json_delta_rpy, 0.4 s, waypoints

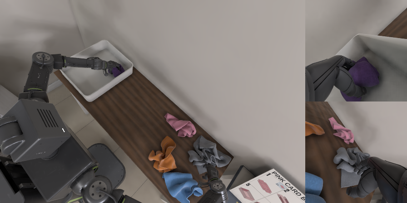R 512 -542 867, 0 0 -100, 91 41 0, 44, tips 12 11 104, 18 68 105, 3 68 105, -11 68 102, -23 70 92. L 605 383 829, 17 0 -99, -99 2 -17, 51, tips 12 -8 105, 18 -73 106, 3 -71 105, -10 -71 102, -23 -73 92. Base. Camera 180 -265 1828, 40 24 -89, 69 -71 13

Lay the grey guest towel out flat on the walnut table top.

{"right": {"position": {"x": 0.0, "y": 0.0, "z": 0.1}, "thumb": {"thumb_x": 0.1, "thumb_y": -0.2, "thumb_z": 0.0}, "index": {"index_x": 0.0, "index_y": -0.7, "index_z": 0.0}, "middle": {"middle_x": 0.0, "middle_y": 0.2, "middle_z": 0.0}, "ring": {"ring_x": 0.0, "ring_y": 0.2, "ring_z": 0.0}, "little": {"little_x": 0.1, "little_y": 0.2, "little_z": 0.0}}, "left": {"position": {"x": -3.0, "y": 0.2, "z": 3.6}, "rotation": {"roll": 0.3, "pitch": 1.8, "yaw": 0.0}, "grip": 0.80, "thumb": {"thumb_x": 0.5, "thumb_y": 7.3, "thumb_z": 0.0}, "index": {"index_x": -0.2, "index_y": -5.5, "index_z": -0.2}, "middle": {"middle_x": 0.0, "middle_y": -6.8, "middle_z": 0.0}, "ring": {"ring_x": 0.0, "ring_y": -7.1, "ring_z": 0.0}, "little": {"little_x": 0.5, "little_y": -5.1, "little_z": -1.4}}, "base": {"forward": -0.2, "left": -0.1, "turn_left": 0.0}}
